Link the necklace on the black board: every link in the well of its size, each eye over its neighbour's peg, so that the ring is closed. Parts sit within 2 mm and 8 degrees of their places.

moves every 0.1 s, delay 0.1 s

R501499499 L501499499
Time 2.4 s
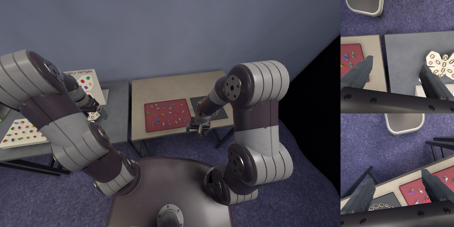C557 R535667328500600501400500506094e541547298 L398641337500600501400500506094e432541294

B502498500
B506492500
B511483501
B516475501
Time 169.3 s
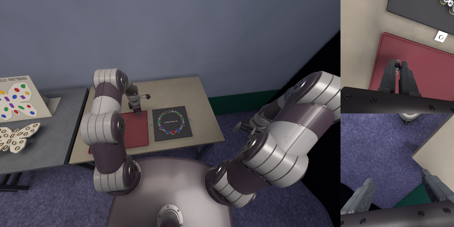C557 R602668323500600500412500548094e577552294 L444686374499600500531500405013e446575330

L561500508501483499500
L560501508501482499500
L555502507501483499500
L546504506501487499500
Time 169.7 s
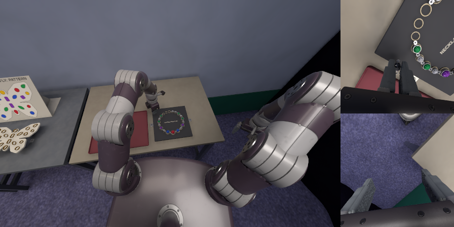C557 R602668323500600500412500548094e577552294 L471687378499600500555500416013e462577332

L534506504500490499500
L522507502500493499500
L510505502
L502501501
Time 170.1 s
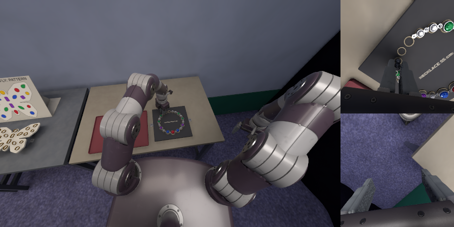C557 R602668323500600500412500548094e577552294 L484689379500600500566500425013e471582332

hold
hold
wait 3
L498499499
hold
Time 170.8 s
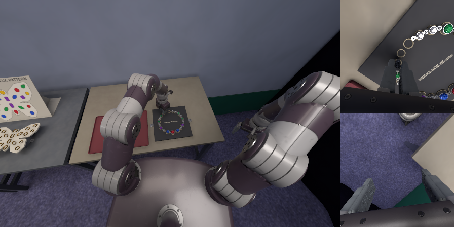C557 R602668323500600500412500548094e577552294 L484690380500600500566500424013e472583333

hold
hold
L499504498
L499508497
L499508498
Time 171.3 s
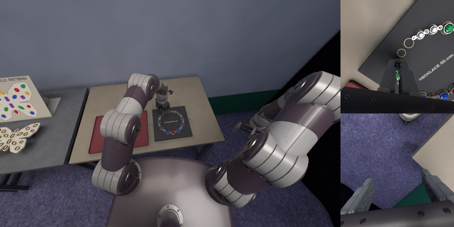C557 R602668323500600500412500548094e577552294 L484690379500600500566500424013e472583333

L499506499
L499504499
L500502499
L500501499
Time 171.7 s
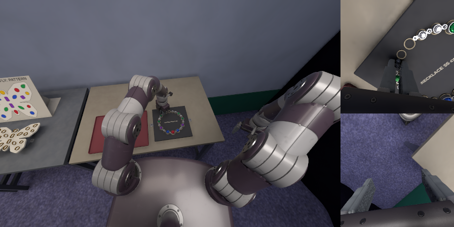C557 R602668323500600500412500548094e577552294 L484694379500600500566500424013e472585334

L499500500500500500515
L499499500500500500507
L499499499500500500496
hold
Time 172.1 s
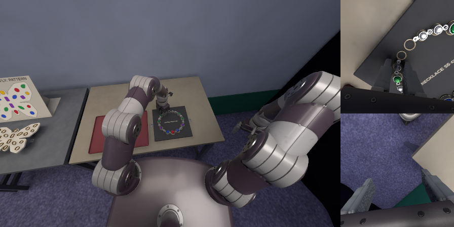C557 R602668323500600500412500548094e577552294 L484694379500600500566500425020e472586334

L499499499500500500496
hold
hold
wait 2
L499491499
